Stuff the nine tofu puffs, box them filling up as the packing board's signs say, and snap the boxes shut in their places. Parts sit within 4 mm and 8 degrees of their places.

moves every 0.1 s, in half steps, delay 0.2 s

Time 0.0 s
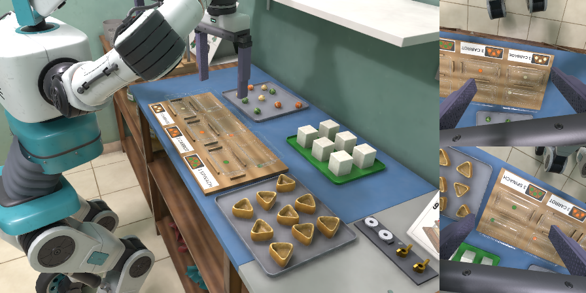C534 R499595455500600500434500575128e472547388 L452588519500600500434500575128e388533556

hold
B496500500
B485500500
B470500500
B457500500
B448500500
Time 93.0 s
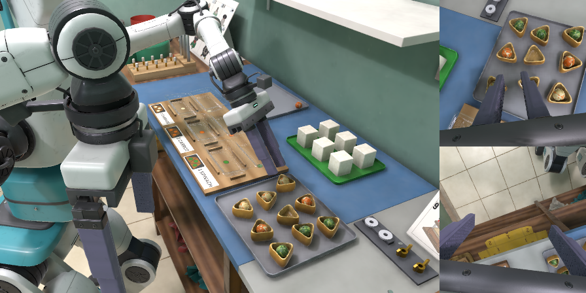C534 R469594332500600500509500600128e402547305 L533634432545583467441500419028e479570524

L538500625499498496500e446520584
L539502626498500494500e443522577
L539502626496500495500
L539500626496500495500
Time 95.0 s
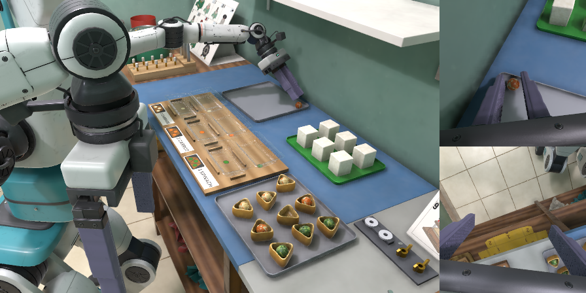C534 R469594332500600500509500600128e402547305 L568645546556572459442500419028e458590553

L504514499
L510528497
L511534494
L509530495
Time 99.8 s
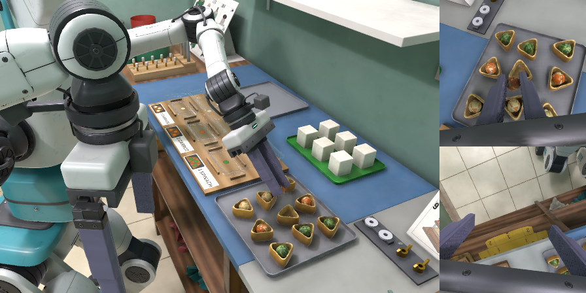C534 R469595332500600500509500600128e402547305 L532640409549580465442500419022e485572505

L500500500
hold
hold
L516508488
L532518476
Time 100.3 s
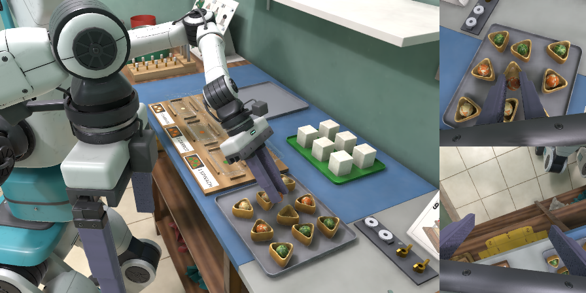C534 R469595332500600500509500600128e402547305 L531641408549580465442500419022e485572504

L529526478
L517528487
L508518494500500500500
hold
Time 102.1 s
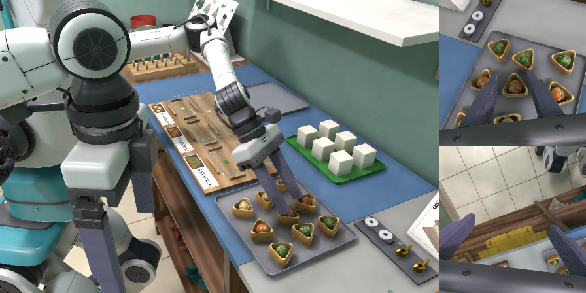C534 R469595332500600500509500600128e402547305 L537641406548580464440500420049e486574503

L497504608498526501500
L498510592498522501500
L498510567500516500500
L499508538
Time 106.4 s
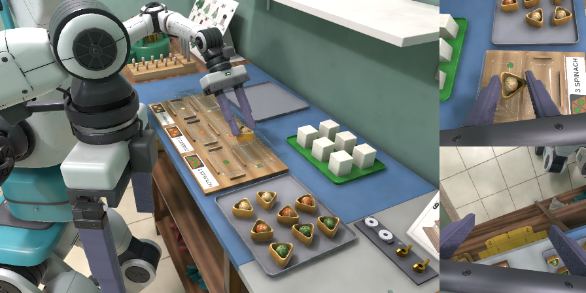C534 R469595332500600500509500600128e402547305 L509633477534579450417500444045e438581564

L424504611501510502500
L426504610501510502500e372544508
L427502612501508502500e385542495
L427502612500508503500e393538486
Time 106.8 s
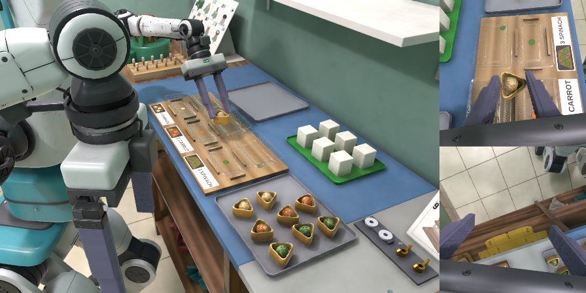C534 R469595332500600500509500600128e402547305 L493633501531579448413501450045e409590570

L425504613500510503500e404534480
L427504612501510502500e425530477
L427508609501508502500e436526476
L432512602501506502500
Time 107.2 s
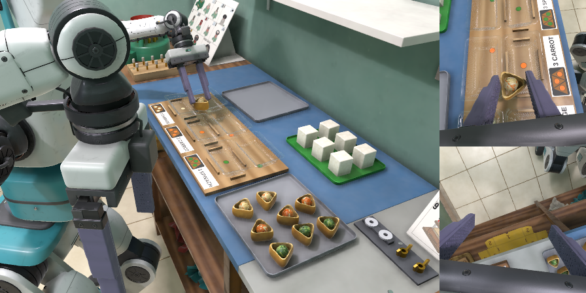C534 R469595332500600500509500600128e402547305 L479634522528579446411500455045e387598566

L445514583501506502500
L461512558
L480508530
hold
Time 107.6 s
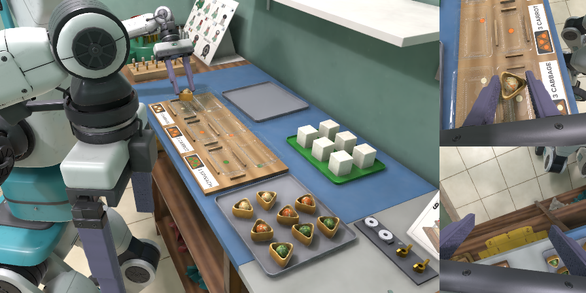C534 R469594332500600500509500600128e402547305 L466636540525579445409500459045e378601562

hold
hold
L498514501
L498526501
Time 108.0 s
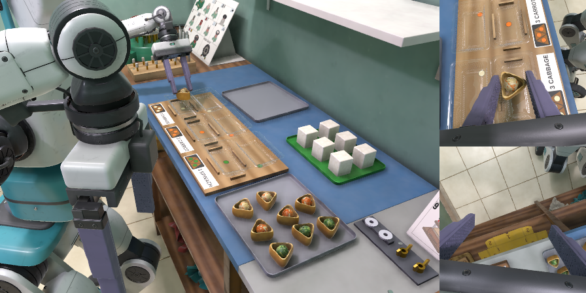C534 R469595332500600500509500600128e402546305 L466636541525580445409500459045e378601562

L498530501
L500530500e498510497
L500528500
L500524500
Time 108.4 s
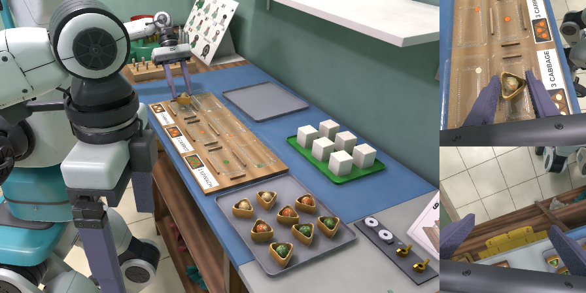C534 R469595332500600500509500600128e402547305 L466643541525580445409500459045e377601561

L500516500
hold
hold
hold
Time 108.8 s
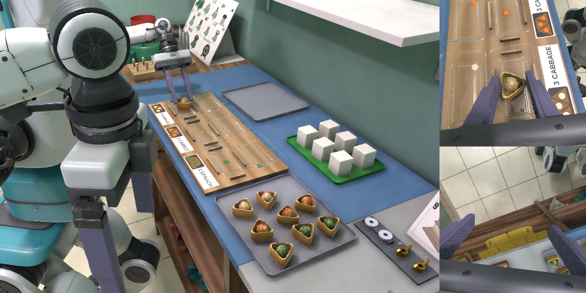C534 R469594332500600500509500600128e402547305 L466646541525580445409500459045e377602561

L500500500500500500505
hold
hold
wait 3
L502484499
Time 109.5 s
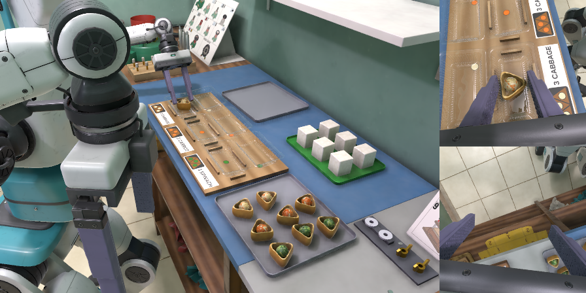C534 R469594332500600500509500600128e402547305 L466646541525580445409500459049e377602561

L505460494
L517448469
L534448433e532490516
L549466407e543490520
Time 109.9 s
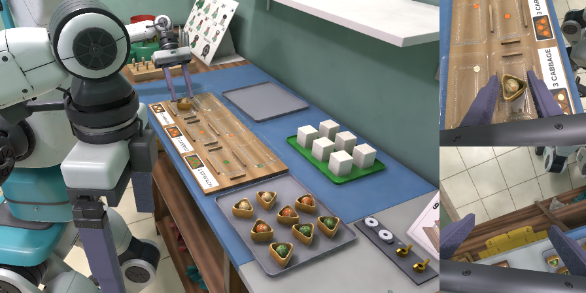C534 R469594332500600500509500600128e402547305 L468639538525580445409500459050e378600562

L558488392e555486523
L562504384499498498500e565478523
L563508381e580472522
L561506382500498500500e594468521
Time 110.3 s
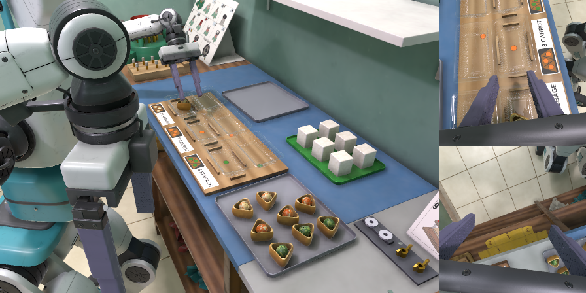C534 R469594332500600500509500600128e402546305 L480635515525580445409500458050e391597567

L561504382
L561502380499498498500
L559500379499496498500
L559498379
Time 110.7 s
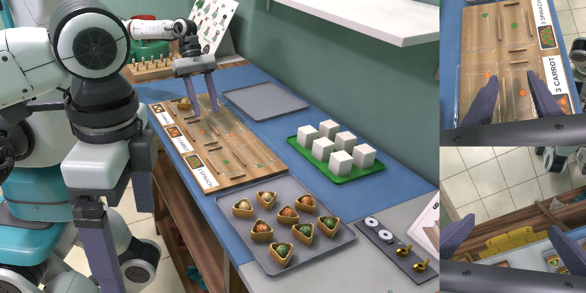C534 R469594332500600500509500600128e402546305 L492636493525580446409500458050e415588570

L559496379
L559494379499498498500e630460446
L559494379e625462429
L559494379499496498500e615464417
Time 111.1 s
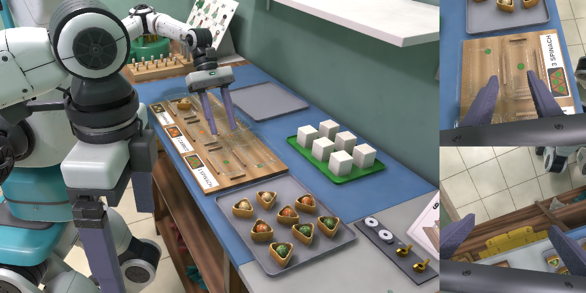C534 R469595332500600500509500600128e402547305 L505635463526580446410499456050e445579561

L559498379e605472407
L558508382e593482401
L556524386e580494398
L548532405499498498500
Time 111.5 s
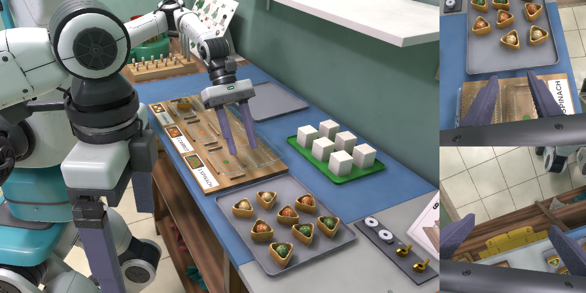C534 R469594332500600500509500600128e402546305 L516635439526580447411499455050e469573540

L536532432
L524522462
L512510486
L506502498
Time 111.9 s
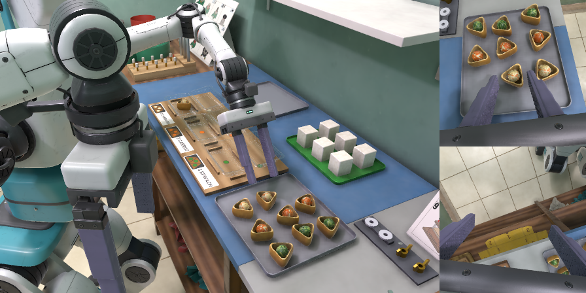C534 R469595332500600500509500600128e402547305 L525642420527580447411499454050e479574525

hold
hold
hold
L503516498
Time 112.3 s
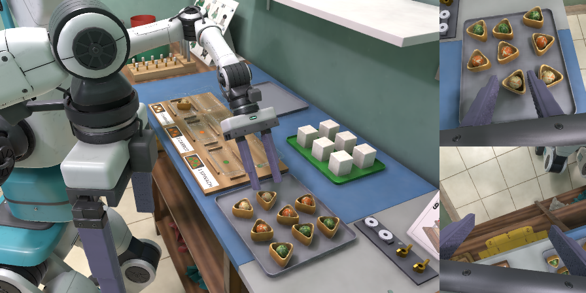C534 R469595332500600500509500600128e402547305 L526642420527580446411500454050e479575525

L505530494
L505532491500498500500
L504526489
L504518495
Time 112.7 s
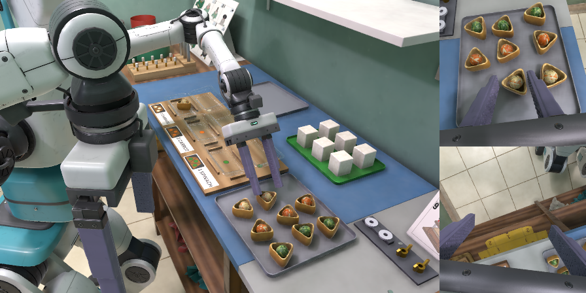C534 R469595332500600500509500600128e402547305 L527647419527580446411499454050e481577523

hold
hold
hold
L500500500500500500497
hold
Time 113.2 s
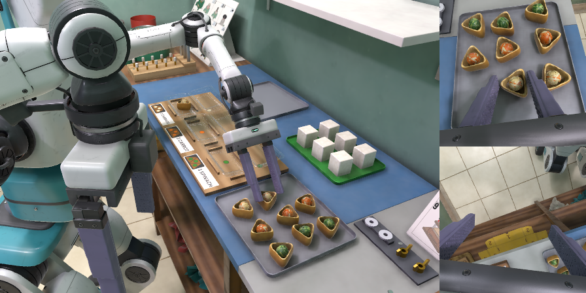C534 R469595332500600500509500600128e402547305 L527649418528580447412500453050e481578522

hold
hold
hold
hold
hold
L500500500500500500497
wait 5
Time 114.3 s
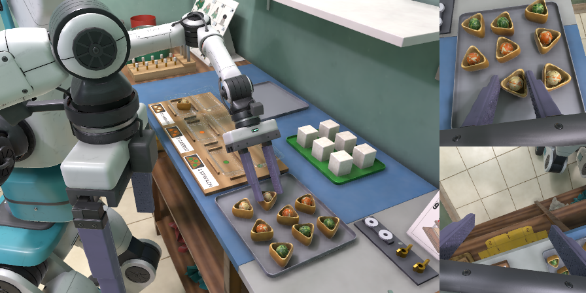C534 R469595332500600500509500600128e402547305 L527649418528580447412500453045e481578522

hold
L497474502
L495446509
L486430534
L472434562
L458460590500502500500e445482585
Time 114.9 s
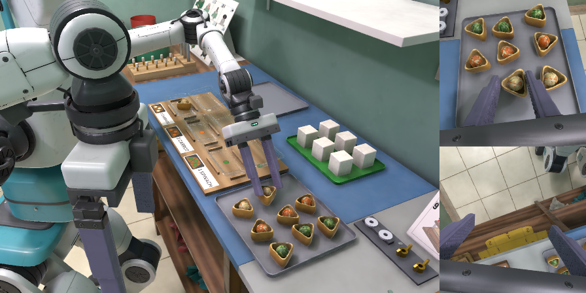C534 R469595332500600500509500600128e402547305 L525639421528580447412500453045e479574526

L450488609
L446502617500502500500
L446506620
L445506618501504502500
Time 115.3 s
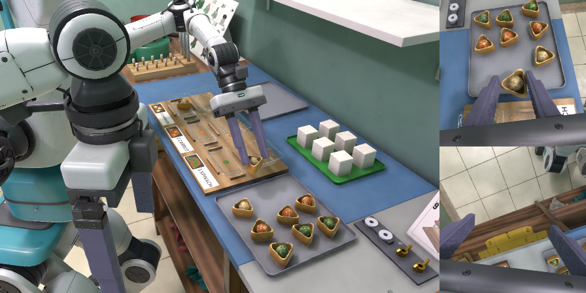C534 R469595332500600500509500600128e402547305 L517634440528580446411500454045e463574547

L446504617
L446504617
L445504618501502502500
L442504618
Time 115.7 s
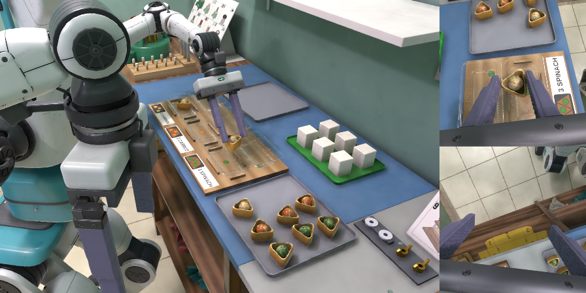C534 R469595332500600500509500600128e402547305 L505634466527579446411500455045e438582564

L441502616501504502500
L438500616e374542506
L434498614e380546494
L431498611501502502500e389544484
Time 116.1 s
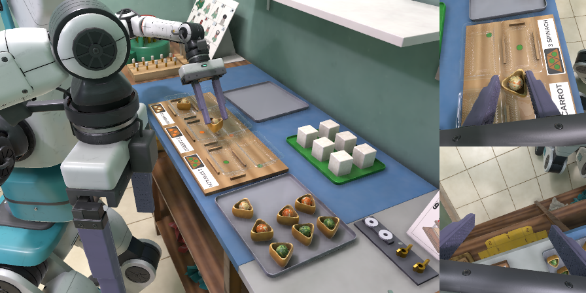C534 R469595332500600500509500600128e402547305 L492635492526580445410500457045e408590570

L431500611e406538476
L436506610501502502500e419530474
L442510605501502502500e436520476
L453512584e458514482
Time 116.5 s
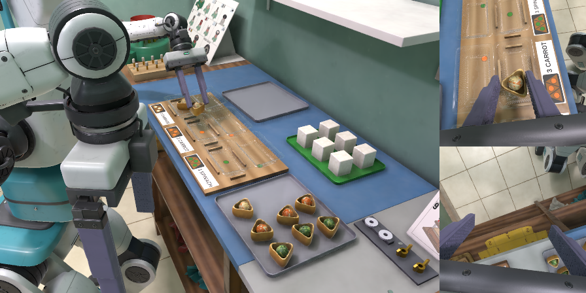C534 R469594332500600500509500600128e402547305 L476634519526579445409501458045e386599565

L468512557501502502500
L484508532
hold
hold
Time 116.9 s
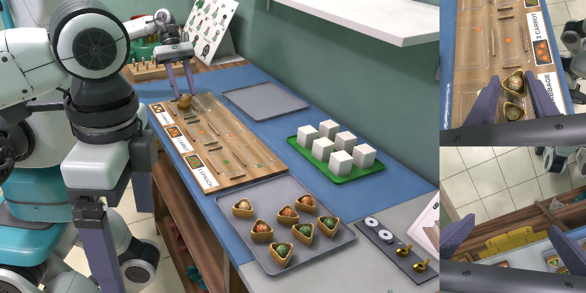C534 R469594332500600500509500600128e402547305 L468636532525579445409501459045e379602562

hold
L502514499
L502528499
L500532500
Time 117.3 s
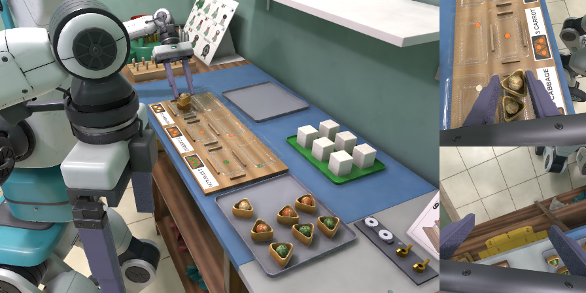C534 R469594332500600500509500600128e402547305 L468637532525580445409500459044e379601562

L498530501
L498528501
L500524503
L500514503
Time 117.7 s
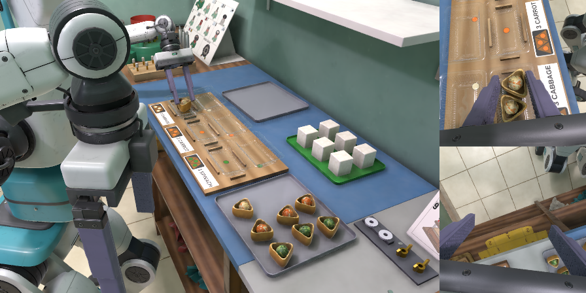C534 R469594332500600500509500600128e402547305 L468644532525580445409500459044e378601561

hold
L500500500
hold
L500500500500500500505
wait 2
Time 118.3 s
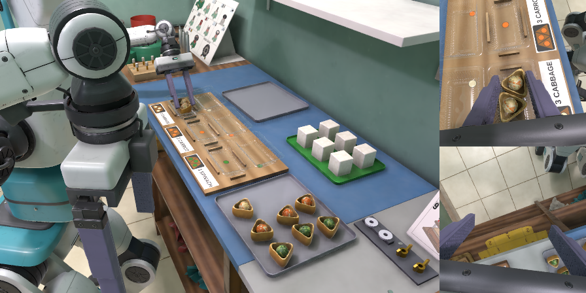C534 R469595332500600500509500600128e402547305 L468646532525580445409500459044e377601561

hold
L500496497
L502476493e506506501
L507454487500498500500
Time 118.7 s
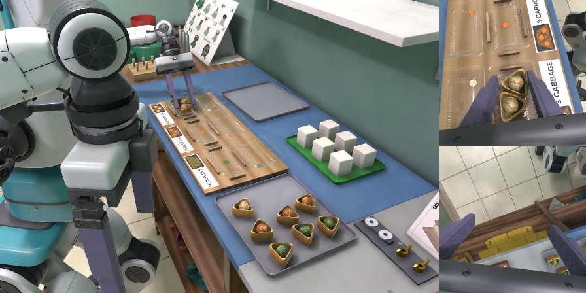C534 R469595332500600500509500600128e402547305 L468646532525580445409500459050e377601561

L533446464500492500500
L561452438500486500500
L580474421500482500500e566478527
L590496413500478500500e576478527
